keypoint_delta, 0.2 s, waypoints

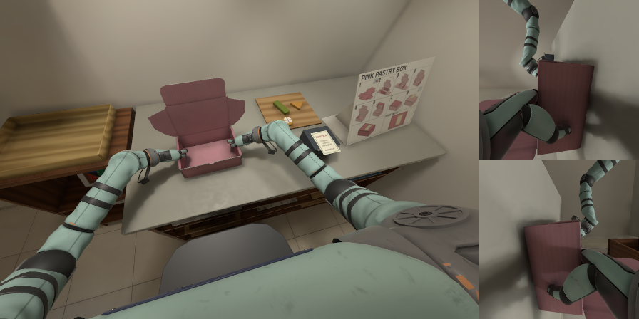R -10 556 433, -41 76 51, -89 -20 -41, 8, tips 13 28 103, 18 48 104, 3 50 104. L -232 556 371, 7 75 66, -97 19 -12, 7, tips 13 -29 104, 18 -49 104, 4 -49 105. Base. Head -14 53. Camera 1397, 2 85 53, 100 -2 0

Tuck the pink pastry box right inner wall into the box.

R502496497500498506492496502t499499500i500500499m500502500 L499497499506498501497499500t500499499i500500500m500500500 B500500500
